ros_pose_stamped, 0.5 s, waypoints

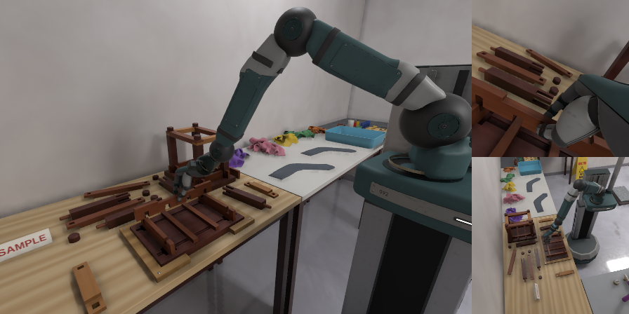R 403 -539 886, 39 -4 -92, 9 -99 8, 0, tips 16 36 124, 16 58 125, 7 45 62. Base. Camera 660 125 1267, -57 -75 -33, -80 60 0
pose: {position: {x: 0.4033, y: -0.5390, z: 0.8862}, orientation: {x: 0.979, y: 0.050, z: 0.196, w: 0.032}}
gripper: {position: 0.0004}
thumb: {thumb_x: 0.0157, thumb_y: 0.0359, thumb_z: 0.1240}
index: {index_x: 0.0164, index_y: 0.0577, index_z: 0.1251}
middle: {middle_x: 0.0067, middle_y: 0.0450, middle_z: 0.0623}
base: {forward: 0.0000, left: 0.0000, turn_left: 0.000}

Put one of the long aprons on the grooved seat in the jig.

pose: {position: {x: 0.4031, y: -0.5391, z: 0.8818}, orientation: {x: 0.979, y: 0.050, z: 0.196, w: 0.032}}
gripper: {position: 0.0000}
thumb: {thumb_x: 0.0178, thumb_y: 0.0480, thumb_z: 0.1200}
index: {index_x: 0.0177, index_y: 0.0466, index_z: 0.1214}
middle: {middle_x: 0.0067, middle_y: 0.0450, middle_z: 0.0621}
base: {forward: 0.0001, left: 0.0000, turn_left: 0.000}
